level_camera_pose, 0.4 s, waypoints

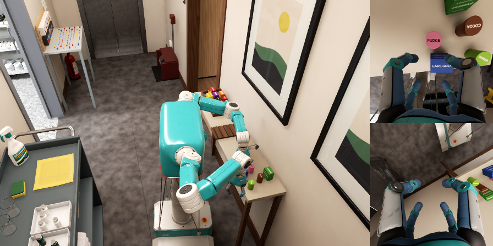R 248 1147 841, 0 100 -1, 89 0 45, 59, tips 0 -36 123, 36 0 123, 0 36 123, -36 0 123. L 359 1316 1175, 14 99 1, 79 -11 -60, 70, tips 0 42 123, 42 0 123, 0 -42 123, -42 0 123. Base. Camera 2276, 0 65 76, 100 1 0
R562787460500600499589500545059t500500500i500500500m500500500r500500500 L590829544514599501579489440070t500500500i500500500m500500500r500500500 B500500500

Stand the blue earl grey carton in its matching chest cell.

R562787460500600499589500545060t500501500 L591830537515599501579488440070
